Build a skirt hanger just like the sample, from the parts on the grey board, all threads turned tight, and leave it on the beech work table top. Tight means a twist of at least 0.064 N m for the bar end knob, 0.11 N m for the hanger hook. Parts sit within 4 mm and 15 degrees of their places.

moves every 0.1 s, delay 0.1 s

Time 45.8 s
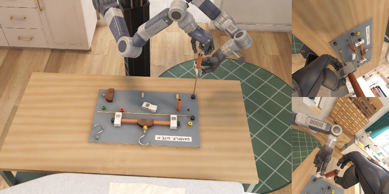C549 R560725520501600495599498486034t516522624i524571625m506572625r490541559l479539554e487730534 L561759527401502486497400503023t515473624i523435625m505434625r490457556l478459551e609758611

R479480498505512504500t499497500i500503500m500503500r500501505
R465493494507519506500t500490500i500510500m500510500r500499505l500501503e465496485
R454504492508524508500l500500504e450497481
R448510492509528509500r500499503l500500502e438496481
R447512492509530509500t500497500l500500501e430490484
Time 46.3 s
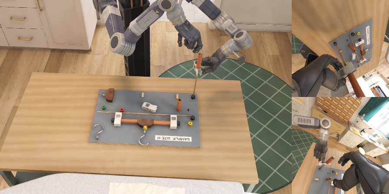C549 R538722517491599510586513450054t515513624i524582625m506582625r490540565l478539559e473723528 L561759526401502486497400503023t515473624i523435625m505434625r490457556l478459551e609758611

R447513493509532509500l501500501e424485489
R447514493508533509500e423480495
R447516493507533509500e424480503 Le500496490
R448518494507534509500e427479510
R449522495505535509500e429474517
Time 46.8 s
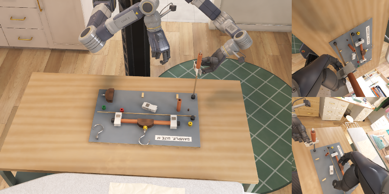C549 R508730513488594531537533413056t515511624i524582625m506582625r490540566l479539560e441710526 L561758527401502486497400503023t515473624i523435625m505434625r490457556l478459551e610757611

R450526496504536510500e433472523
R452529497503536510500e443481524
R455533498501536510500e456496520 Lm500513494
R459536499500537511500e463504517
R462538501499537512500e468506515
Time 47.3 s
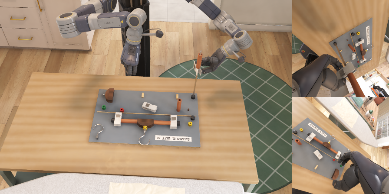C549 R481747512496591540467537413056t515511624i524582625m506582625r490540566l479539560e422699534 L561759527401502486497400503023t515473624i523435625m506435625r490457556l478459551e610758611

R466541503497536512500e476506512
R469542504496535513500e481502510
R472543504495535514500e489495507
R474545504495534515500e497490504
R476546504494531514500e504490501
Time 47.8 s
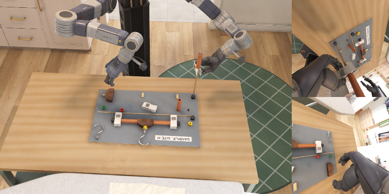C549 R463771513498594535413516453056t515511624i524582625m506582625r490540566l479539560e422698534 L561759527401502486497400503023t515473624i523435625m506435625r490457556l478459551e610758611

R478546504494527513500e504501498
R482545503496518509500e498516497
R487542503498510505500e490524499
R492531502499505502500e488521501
R496519502e488512503
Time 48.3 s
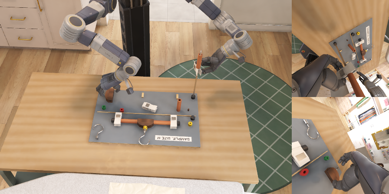C549 R453793514495595531402500481056t515511624i524582625m506582625r490540566l479539560e427704531 L561759526401502486497400503023t515473624i523435625m506435625r490457556l478459551e610758611

R500509502
R502503501
hold
hold
R501502502
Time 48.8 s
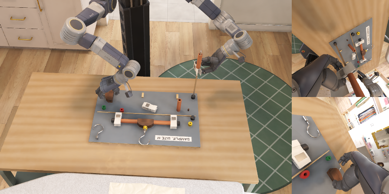C549 R453796514495595531402500481056t515511624i524582625m506582625r490540566l479539560e427706530 L561759527401502486497400503023t515473624i523435625m506435625r490457556l478459551e610758611

R501504503
R500507504
R500509505499500500500
R500512506
R500514507
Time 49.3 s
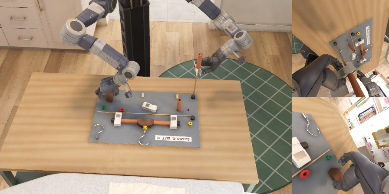C549 R452800516495595530402500481056t515511624i524582625m506582625r490540566l479539560e427708530 L561759527401502486497400503023t515473624i523435625m506435625r490457556l478459551e610758611

R500513506
R501511505
R501508503
R501505502
hold
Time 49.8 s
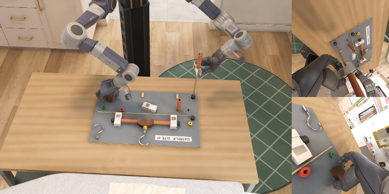C549 R452805517495595530402500481056t515511624i524582625m506582625r490540566l479539560e427712530 L561759527401502486497400503023t515473624i523435625m506435625r490457556l478459551e610758611

hold
Rt500505500i500496500m500496500
Ri500495500m500495500
Rt500505500i500495500
Rt500504500i500495500m500495500
Rt500504500i500495500m500495500
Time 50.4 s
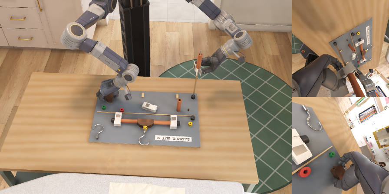C549 R452805517495595530402500481046t515516624i524577625m506578625r490540566l479539560e427712530 L561759527401502486497400503023t515473624i523435625m506435625r490457556l478459551e610758611

Rt500504500i500496500m500495500
Rt500504500i500496500m500495500
Rt500504500i500496500m500495500
Rt500499500i500496500m500501500
Ri500496500m500501500
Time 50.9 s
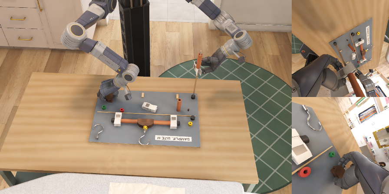C549 R452805517495595530402500481036t515520625i524570625m506572626r490540566l479539560e427712530 L561759527401502486497400503023t515473624i523435625m506435625r490457556l478459551e610758611

Ri500496500
Rt500506499i500499500m500497499
Rt501514498i499497499m500494498r500500497l500500498
Rt501515497i499496499m500493498
Ri499494498m500493498r500500497l501500497
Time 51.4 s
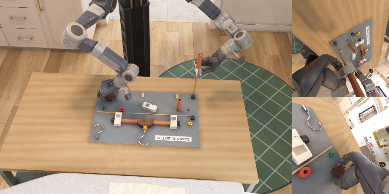C549 R452805517495595530402500481033t515522624i524568625m506571625r490540565l479539559e427712530 L561759527401502486497400503023t515473624i523435625m506435625r490457556l478459551e610758611

Rt501515497i499492498m500491498r500500497l501500497
Rt501517496i499491498m500490497r500500497
Rt501518496r500500497l500500498
Rt501521495i499490498m499489497r500500497l500500498
Rl500500498
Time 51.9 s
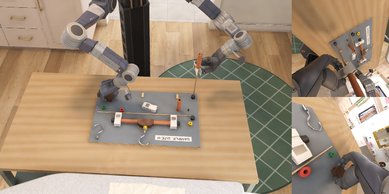C549 R452805517495595530402500481031t516522624i524567625m507571625r490540561l479539555e427712530 L561759527401502486497400503023t515473624i523435625m506435625r490457556l478459551e610758611

Rt501522494m499488496r500501497l500501498
Ri498490497m500488496l500501498
R501500502t501523494
Ri498489497m500487496r499501499l500501499
Rt502524494l500501499
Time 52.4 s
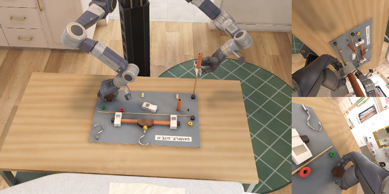C549 R452805518495595530402500481031t515523624i523567625m506570625r491541557l479540552e426712530 L561759527401502486497400503023t515473624i523435625m506435625r490457556l478459551e610758611

Rt502525493r499501499
Rm500487495r500501499l500501499
R502499501t502526492i499488496m500486495r500502499
R502495501500500501500
R503488501t502527492
R506480501499499499500m500485494e486484507
R511471501498497497500t502528491e485476509
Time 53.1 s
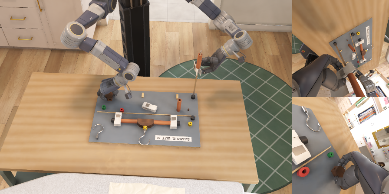C549 R452801517494595530402500481030t515523624i524566625m506570625r490543556l478542551e426708530 L561759527401502486497400503023t515473624i523435625m506435625r490457556l478459551e610758611

R518463502496495495500
R525459502493491492500
R531458502490488489500e476479516
R535458502488486487500e467495517
R537460502487484485500e463508517
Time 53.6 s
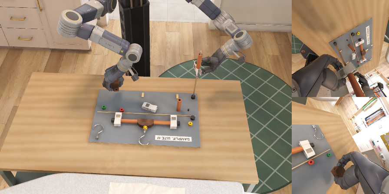C549 R465779517505599516407510465030t515523624i524566625m507570625r490543556l478542551e422697534 L561758527401502486497400503023t515473624i523435625m506435625r490457556l478459551e610758611

R538461502486483484500e466512516
R539462501485483484500e469512515
R539462501485483484500e471511515
R539463502486483483500e472512516
R540463501486483483500e472511516
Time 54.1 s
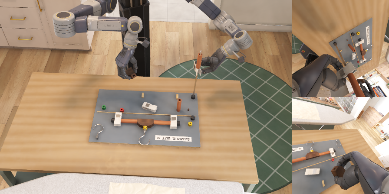C549 R486757517533594495429521433030t515523624i524566625m507570625r490543556l478542551e418701536 L561759527401502486497400503023t515473624i523435625m506435625r490457556l478459551e610758611

R539463501485483484500e471510516 Lt503476492m500512495
R539464500485483484500t504528491e471512516
R540465500486483484500e470516515
R540465501486483484500e471520514
R541465501486482483500e474525513
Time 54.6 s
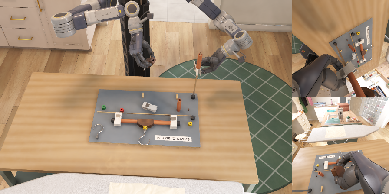C549 R508736516563577487462516409030t516523624i524566625m507570625r490543556l478542551e417702536 L561759527401502486497400503023t515473624i523435625m506435625r490457556l478459551e610758611

R541466500486482483500e477531511
R541468499486483484500e479532509
R543469500486483484500e484535506
R545470500486483483500e489537504 Le497496489
R546475500486484484500e494538502
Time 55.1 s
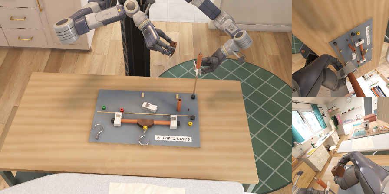C549 R531715516586550495497495400030t516523624i524566625m507570625r490543556l478542551e422713532 L561758527401502486497400503023t515473624i524435625m506435625r490457556l478459551e610758611

R547482501488485486500e501536501
R546491502491488489500e506533500
R543503504494493492500e509530500
R535511504497496496500
R524510503
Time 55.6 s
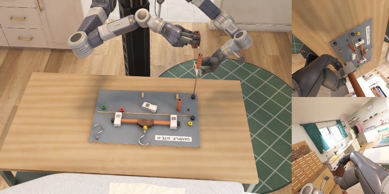C549 R555708517595531507515475404030t516523624i524566625m507570625r490543556l478542551e438726527 L561759527401502486497400503023t515473624i524435625m506435625r490457556l478459551e610758611

R513508502
R506505502
hold
hold
hold
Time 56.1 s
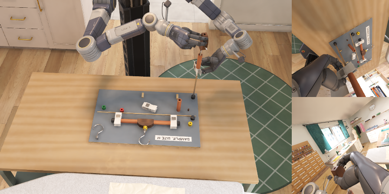C549 R559710517595531508516475404030t516523624i524566625m507570625r490543556l478542551e441728527 L561759527401502486497400503023t515473624i524435625m506435625r490457556l478459551e610758611

hold
hold
R502502501
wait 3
R502501502500501500500
R502501502499501499500
R501501502498502499500
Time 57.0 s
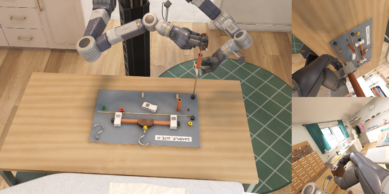C549 R559710517595530507515475404030t516523624i524566625m507570625r490543556l478542551e442729527 L561759527401502486497400503023t515473624i524435625m506435625r490457556l478459551e610758611

R500502502498503500500
R501502502498503500500
R501503503498502499500
R501505503
R501507501499501500500
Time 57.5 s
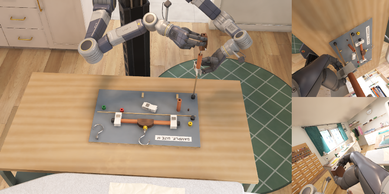C549 R559711518596529502510471405030t516523624i524566625m507570625r490543556l478542551e443733528 L561759527401502486497400503023t515473624i524435625m506435625r490457556l478459551e610758611

R502509501
R502509501e474506507
R502509501
R502508501
R502508502
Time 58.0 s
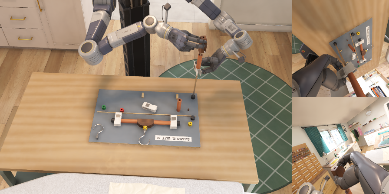C549 R559715518596529501509471405030t516523624i524566625m507570625r490543556l478542551e442737529 L561759527401502486497400503023t515473624i524435625m506435625r490457556l478459551e610758611

R502507502
R502506501
R502504501
Lt501476492
hold
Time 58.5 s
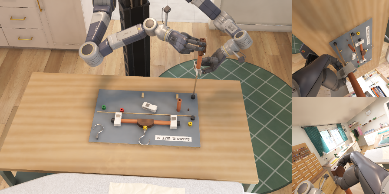C549 R559717518596529501510471405030t516523624i524566625m507570625r490543556l478542551e442739530 L561759527401502486497400503023t515473624i524435625m506435625r490457556l478459551e610758611

hold
L502505501
R502502501 L501509501
R502506501 L501516501
R502511501 L501523501
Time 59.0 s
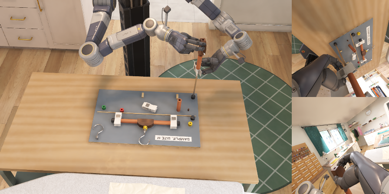C549 R559718518596529501510471405030t516523624i524566625m507570625r490543556l478542551e442740530 L561761527401502486497400503023t515473624i524435625m506434625r490457556l478459551e609759612

R502518501e474515512 L502527501
R501524501e473520515 L502529501
R501528501e473523517 L501531501
R502529500e474524518 L501531501
R502529501e475524520 L501530501
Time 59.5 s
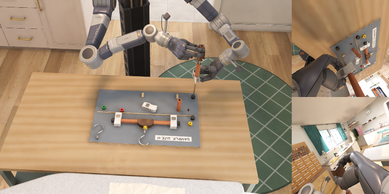C549 R558729518596529501510471405030t516523624i524566625m507570625r490543556l478542551e440750535 L561776527401502486498400503023t515473624i524435625m506434625r490457556l478459551e605765614

R502530501t502527491i498489497m499485494e475523521 L501529501501500498500
R502529501e476522522 L500525501501500495500
R502529501e477521523 L499521500501499492500t501482495i499509497m499509496
R502527500e478519523 L497516500502499487500t500494499i500503499m500503499
R502525501e479516521 L496513501503499483500t500501500i500499500m500499500
